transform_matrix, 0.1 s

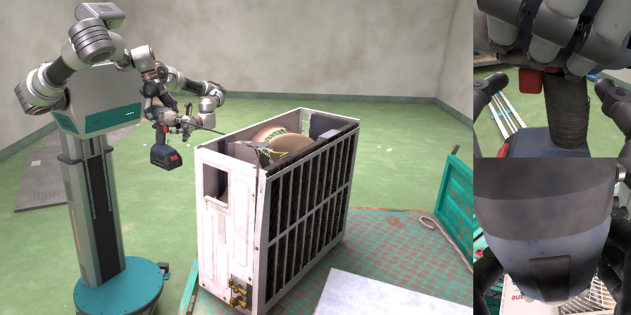R 317 81 1157, 34 3 -94, 6 100 5, 57, tips 0 -38 145, 23 32 147, 0 36 147, -23 34 147. L 311 88 1110, -6 -99 9, -100 6 -1, 80, tips 0 50 145, 23 -102 129, 0 -48 146, -23 -102 129. Base. Camera 1362 -867 1583, -55 74 -39, 80 60 1
right matrix: -0.940 0.063 0.336 0.317 0.077 0.997 0.029 0.081 -0.333 0.054 -0.941 1.157; gripper: 0.057; thumb: 0.000 -0.038 0.145; index: 0.023 0.032 0.147; middle: 0.000 0.036 0.147; ring: -0.023 0.034 0.147
left matrix: 0.000 -0.998 -0.064 0.311 0.089 0.063 -0.994 0.088 0.996 -0.005 0.089 1.110; gripper: 0.080; thumb: 0.000 0.050 0.145; index: 0.023 -0.102 0.129; middle: 0.000 -0.048 0.146; ring: -0.023 -0.102 0.129
base: 0.000 0.000 0.000

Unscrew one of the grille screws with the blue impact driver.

right matrix: -0.940 0.063 0.336 0.318 0.077 0.997 0.030 0.081 -0.333 0.054 -0.941 1.162; gripper: 0.042; thumb: 0.000 -0.005 0.135; index: 0.023 0.014 0.142; middle: 0.000 0.016 0.143; ring: -0.023 0.015 0.142
left matrix: -0.001 -0.998 -0.063 0.312 0.088 0.063 -0.994 0.088 0.996 -0.007 0.088 1.111; thumb: 0.000 0.049 0.145; index: 0.023 -0.102 0.130; middle: 0.000 -0.049 0.147; ring: -0.023 -0.102 0.130
